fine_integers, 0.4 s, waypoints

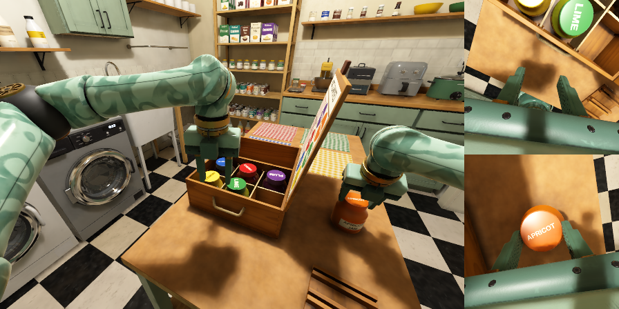R 662 -120 100, 34 -1 -94, -1 -100 0, 59. L 484 216 193, 1 1 -100, 30 -95 -1, 50. Base. Head 25 30. Camera 196 38 449, 79 37 -50, 42 -91 0
66165,-12034,9970,30871,-202,5476,5897,48383,21602,19301,-30976,-4743,-134,4995,0,0,0,4350,5221

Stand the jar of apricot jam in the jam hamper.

63367,-13043,15236,31018,592,5610,4898,48344,21582,19328,-30974,-4743,-142,4995,4,-2,-5,4346,5222
